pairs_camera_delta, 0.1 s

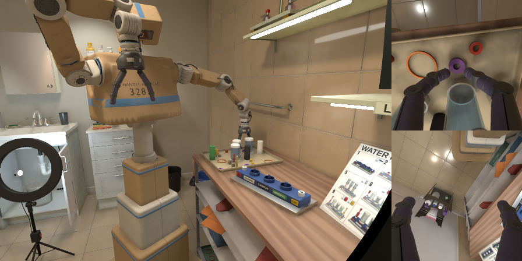R -210 -109 720, 2 98 22, 71 -17 68, 126, tips 0 -74 146, 0 74 147. L 343 115 1496, 2 98 22, 97 -7 22, 20, tips 0 19 146, 0 -18 147. Base. Camera 1286, -2 -98 -22

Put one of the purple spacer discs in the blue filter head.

R: position x=+0 y=+0 z=+0 rotation rx=+0.0 ry=+0.0 rz=-0.1 | L: position x=+0 y=+13 z=+4 rotation rx=+0.1 ry=+0.0 rz=-0.1 grip=+1 thumb thumb_x=+0 thumb_y=+0 thumb_z=+0 index index_x=+0 index_y=+0 index_z=+0 | base forward=+0 left=+0 turn_left=+0.0
